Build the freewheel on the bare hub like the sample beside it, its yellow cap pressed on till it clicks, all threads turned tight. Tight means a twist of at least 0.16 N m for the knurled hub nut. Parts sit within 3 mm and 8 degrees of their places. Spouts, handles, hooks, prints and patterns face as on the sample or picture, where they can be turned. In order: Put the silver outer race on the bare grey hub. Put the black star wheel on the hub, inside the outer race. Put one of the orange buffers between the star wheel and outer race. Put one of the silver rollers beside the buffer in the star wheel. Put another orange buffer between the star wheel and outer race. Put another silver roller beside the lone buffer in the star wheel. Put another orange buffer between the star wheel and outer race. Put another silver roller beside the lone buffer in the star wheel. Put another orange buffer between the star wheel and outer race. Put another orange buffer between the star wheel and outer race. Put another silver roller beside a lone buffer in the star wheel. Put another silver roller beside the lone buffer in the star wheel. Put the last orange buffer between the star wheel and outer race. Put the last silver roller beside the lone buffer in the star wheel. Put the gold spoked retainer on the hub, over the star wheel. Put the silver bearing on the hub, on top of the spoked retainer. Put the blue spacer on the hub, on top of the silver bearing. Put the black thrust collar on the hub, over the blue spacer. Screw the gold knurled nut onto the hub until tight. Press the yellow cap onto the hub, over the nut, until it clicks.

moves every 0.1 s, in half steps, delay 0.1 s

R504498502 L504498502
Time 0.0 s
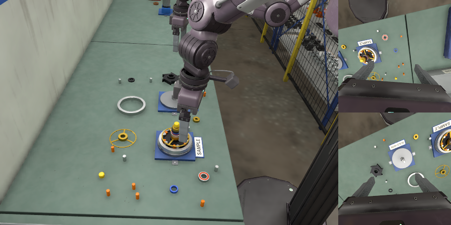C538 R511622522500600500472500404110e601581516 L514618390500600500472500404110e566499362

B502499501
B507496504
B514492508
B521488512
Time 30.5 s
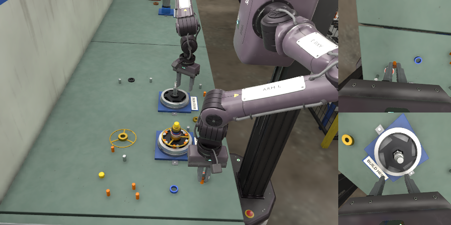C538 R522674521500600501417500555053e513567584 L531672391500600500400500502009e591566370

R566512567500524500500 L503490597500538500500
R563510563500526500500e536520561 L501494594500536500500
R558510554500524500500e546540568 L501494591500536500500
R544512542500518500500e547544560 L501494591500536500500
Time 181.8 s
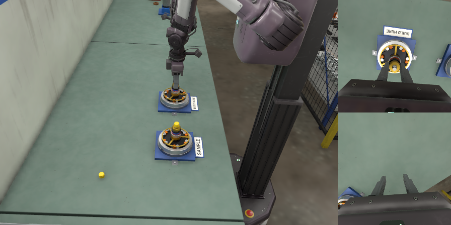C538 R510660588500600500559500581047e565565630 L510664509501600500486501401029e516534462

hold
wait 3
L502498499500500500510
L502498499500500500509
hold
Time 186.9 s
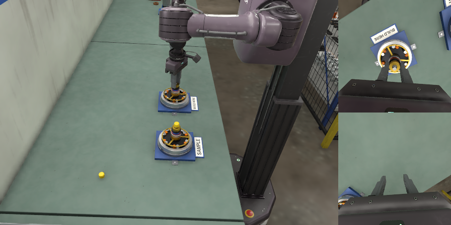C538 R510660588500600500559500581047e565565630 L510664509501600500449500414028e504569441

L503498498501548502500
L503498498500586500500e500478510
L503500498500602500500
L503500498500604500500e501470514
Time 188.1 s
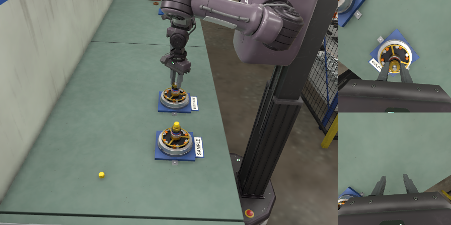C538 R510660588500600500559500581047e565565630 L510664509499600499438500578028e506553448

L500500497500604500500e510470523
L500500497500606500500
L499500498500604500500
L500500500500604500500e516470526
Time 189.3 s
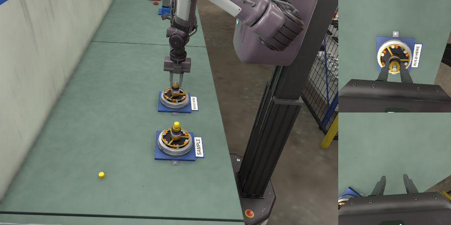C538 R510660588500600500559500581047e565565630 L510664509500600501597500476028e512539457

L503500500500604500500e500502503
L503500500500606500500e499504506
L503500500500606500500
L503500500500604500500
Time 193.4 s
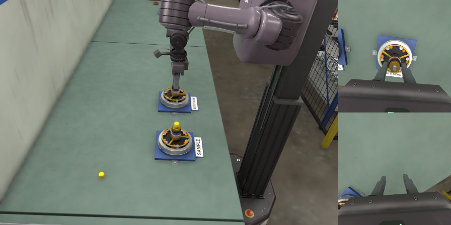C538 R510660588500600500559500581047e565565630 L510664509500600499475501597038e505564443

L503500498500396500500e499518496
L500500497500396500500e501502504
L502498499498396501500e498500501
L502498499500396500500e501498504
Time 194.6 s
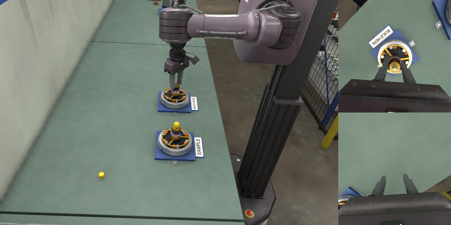C538 R510660588500600500559500581047e564564630 L510664509502600500439501420038e504570440

hold
L502498499500500500484
hold
hold
hold
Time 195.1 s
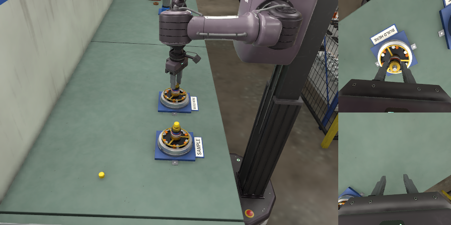C538 R510660588500600500559500581047e565564630 L510664509502600500447501415038e504571440

hold
hold
L503498498500510500500
L503498498500548500493
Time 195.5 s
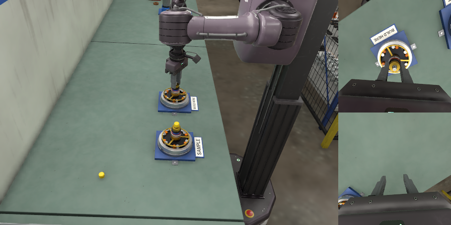C538 R510660588500600500559500581047e565564630 L510664509502600500446501416029e504571440

L503498498501586502504e501474514
L503498498501602502500
L503498498500604500500
L503498498500602500500e501472514
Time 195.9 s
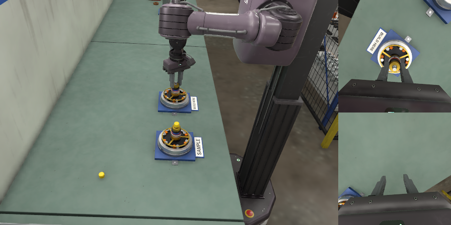C538 R509660588500600500559500581047e565565630 L510664509501600499411501455029e504567442

L503498498500602500500
L503498498500604500500
L503498498500604500500e504466515
L503498498500604500500
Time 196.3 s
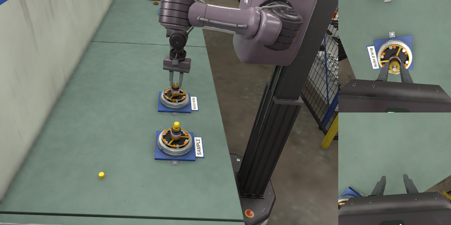C538 R509660588500600500559500581047e565565630 L510664509500600499408501540029e505559445

L503498498500604500500
L503498498500604500500e506470518
L503498498500604500500
L503498498500602500500
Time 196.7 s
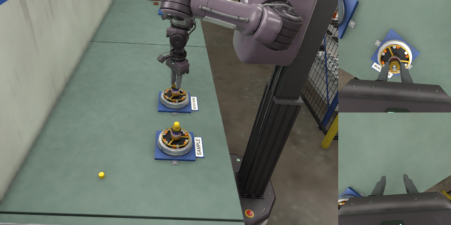C538 R509660588500600500559500581047e565565630 L510664509499600499454501589029e506554448

L503498498500602500500e511468520
L503498498500604500500
L503498498500604500500
L503498498500604500500e514470524
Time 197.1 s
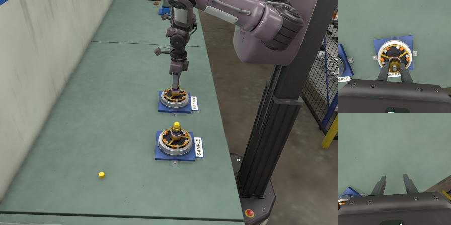C538 R510660588500600500559500581047e565565630 L510664509498600500539501592029e509545453

L503498498500604500500
L503498498500604500500
L503498498500604500500e510486515
L503498498500602500500e506492511
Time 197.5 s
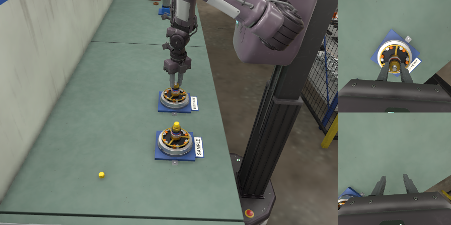C538 R510660588500600500559500581047e565565630 L510664509499600501589501546029e512540456

L503498498500602500500e500502503
L503498498500604500500e498504501
L503498498500604500500e500502503
L503498498500604500500e498504501
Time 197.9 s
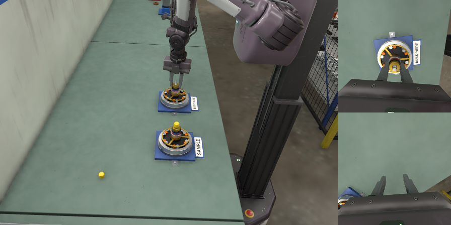C538 R509660588500600500559500581047e565565630 L510664509500600502592501461029e512539457

L503498498500604500500e501502504
L503498498500602500500e500504503
L503498498500598500500
L503498498500578500500
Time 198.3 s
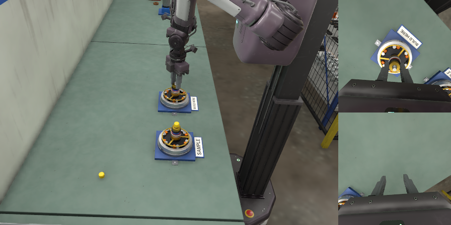C538 R510660588500600500559500581047e565565630 L510665509501600501547501412029e512539457

L503498498500554500500
L502498499500538500500
L502498499501526502500
L502498499501516502500
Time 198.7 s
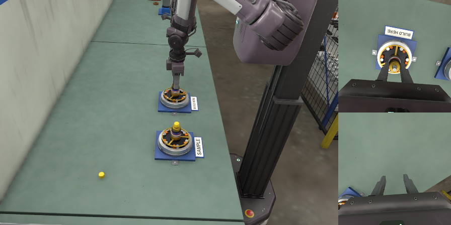C538 R510660588500600500559500581047e565565630 L510665509501600501505500400029e514536460

hold
L502498499500506500500
hold
L502498499500506500513
hold
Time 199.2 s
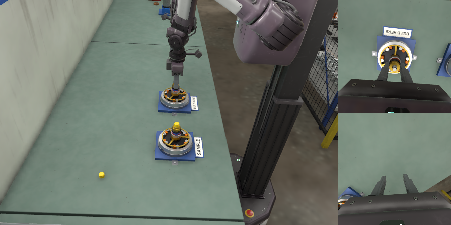C538 R510660588500600500559500581047e565565630 L510665509501600501502501400028e514536460

hold
hold
L502494496
L498472491
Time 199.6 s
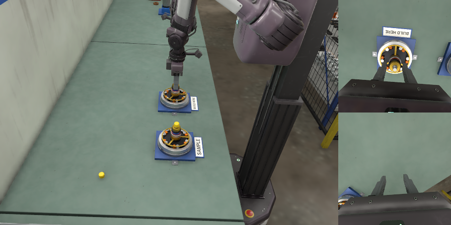C538 R510660588500600500559500581047e565565630 L510664509501600501499501400041e514536460

L494452482500498500500
L480450459500484500500
L469462435500470500493
L459484420500464500500
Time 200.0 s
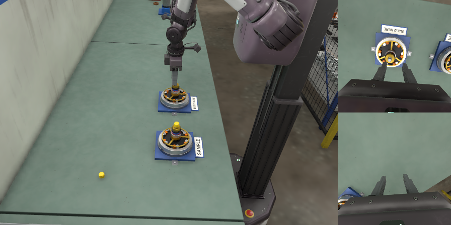C538 R510660589499600500559500581047e565565630 L505655501501600501511501401041e517529450

L457504417500464500500
L455514418500464500500e491520438
L457518420498464501500e486538424
L457518420498464501500e486554409
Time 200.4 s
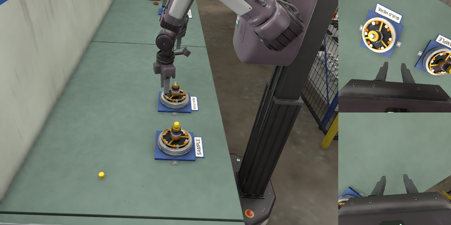C538 R509660588500600500559500581047e565565630 L496656486501600501534501406034e516530439

L458518418500464500500e492562407
L458518418500462500500e500562413
L458518418498462501500e507556423
L458518418498464501500e511548440
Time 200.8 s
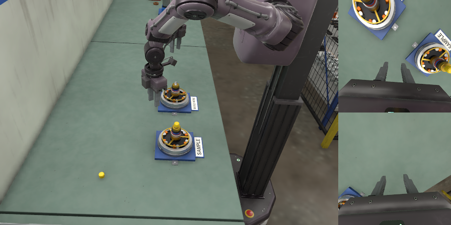C538 R509660588500600500559500581047e565565630 L485661466501600501562500422034e515546414

L457518420498464501500e511538456
L458518421500464500500e512540457
L458518418500464500500e511536466
L458520418498464501500e512530470
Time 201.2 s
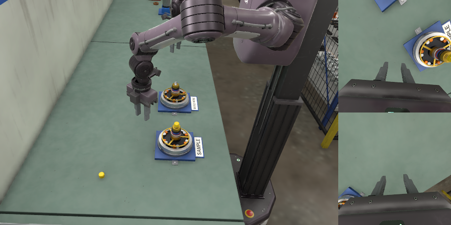C538 R510660588500600500559500581047e565565630 L477665451501600501579500439034e518552405

L457518420498464501500e509538475
L457518420500464500500
L457518420500462500500
L457518420498462501500
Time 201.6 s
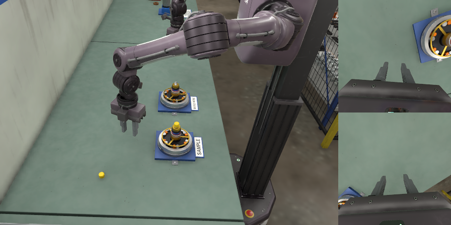C538 R510660588500600500559500581047e565565630 L467669433501600501593499463034e520559399

L458518421498464501500
L458518421498464501500
L458518421500464503500
L458518421500464503500
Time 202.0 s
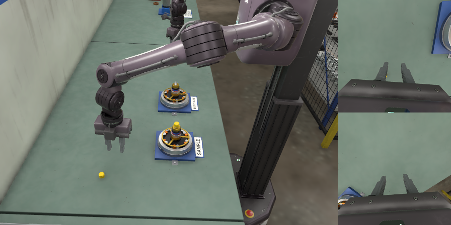C538 R510660588500600500559500581047e565565630 L457674415501600500600499491034e520564399

L462516426500466500500
L470516442500472500500
L479514461498480501500
L492506481
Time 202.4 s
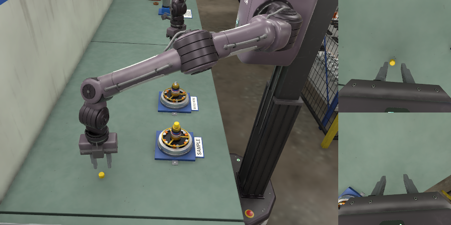C538 R509660588500600500559500581047e565565630 L449678401501600500599499514034e516571404

hold
hold
L503498500
L503502500
